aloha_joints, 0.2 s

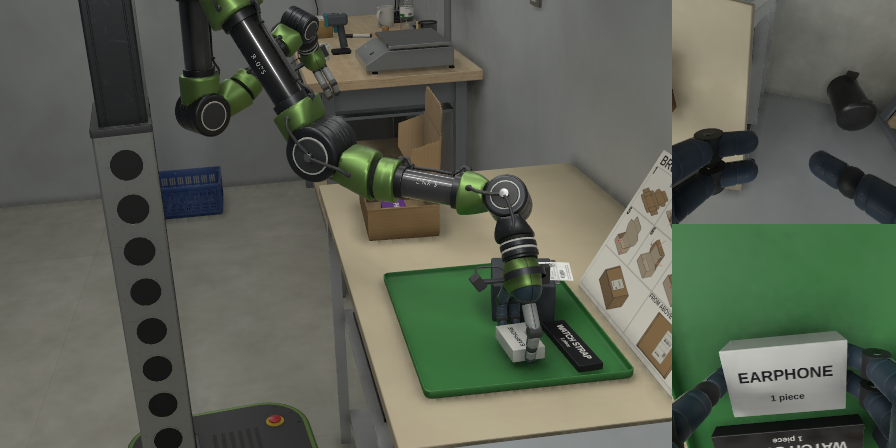R joints 38 24 62 -36 -65 -115, 492 -617 852, 0 0 -100, 7 100 0, 80, tips 0 -47 145, 12 50 146, -12 50 147. L joints 27 -9 134 -26 -86 -116, 418 420 1045, 39 0 -92, -1 100 0, 35, tips 0 26 129, 12 -26 130, -12 -25 131. Torso joints 724. Base. Camera -58 -1780 1589, 19 91 -38, 97 -23 -5
[0.478, -0.165, 2.332, -0.453, -1.503, -2.023, 0.28, 0.000, 0.026, 0.129, 0.012, -0.026, 0.130, -0.012, -0.025, 0.131, 0.663, 0.422, 1.074, -0.629, -1.140, -2.000, 0.63, 0.000, -0.047, 0.145, 0.012, 0.050, 0.146, -0.012, 0.050, 0.147, 0.724, 0.000, 0.000, 0.000]

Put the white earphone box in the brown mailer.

[0.479, -0.166, 2.333, -0.453, -1.502, -2.023, 0.28, 0.000, 0.026, 0.129, 0.012, -0.027, 0.131, -0.012, -0.026, 0.131, 0.659, 0.401, 1.268, -0.592, -1.284, -2.102, 0.51, 0.000, -0.030, 0.144, 0.012, 0.035, 0.146, -0.012, 0.035, 0.146, 0.724, 0.000, 0.000, 0.000]
